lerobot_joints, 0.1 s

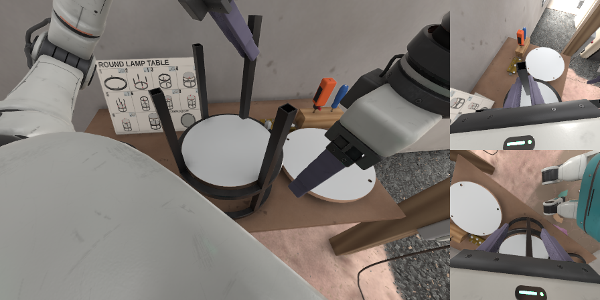R joints 122 16 -94 106 -61 79 16, 347 27 920, 5 14 -99, -95 30 -1, 90. L joints 81 65 -36 119 89 -97 37, 470 269 1018, 59 -24 -77, -27 -96 9, 19. Torso joints 197. Base. Head 40 50. Camera 129 50 1161, 49 41 -77, 64 -77 0
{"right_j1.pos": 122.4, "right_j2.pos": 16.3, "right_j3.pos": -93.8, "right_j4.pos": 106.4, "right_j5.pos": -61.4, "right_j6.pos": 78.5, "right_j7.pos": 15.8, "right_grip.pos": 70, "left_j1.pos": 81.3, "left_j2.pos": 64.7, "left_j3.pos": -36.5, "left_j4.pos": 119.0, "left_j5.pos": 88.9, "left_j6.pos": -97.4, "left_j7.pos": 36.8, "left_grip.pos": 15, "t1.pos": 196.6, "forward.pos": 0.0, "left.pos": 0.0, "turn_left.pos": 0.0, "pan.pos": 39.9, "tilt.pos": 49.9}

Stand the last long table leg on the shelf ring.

{"right_j1.pos": 122.4, "right_j2.pos": 16.3, "right_j3.pos": -93.8, "right_j4.pos": 106.5, "right_j5.pos": -61.4, "right_j6.pos": 78.5, "right_j7.pos": 15.8, "right_grip.pos": 70, "left_j1.pos": 82.7, "left_j2.pos": 56.8, "left_j3.pos": -40.7, "left_j4.pos": 118.2, "left_j5.pos": 79.2, "left_j6.pos": -95.9, "left_j7.pos": 37.9, "left_grip.pos": 0, "t1.pos": 196.7, "forward.pos": 0.0, "left.pos": 0.0, "turn_left.pos": 0.0, "pan.pos": 39.9, "tilt.pos": 49.9}
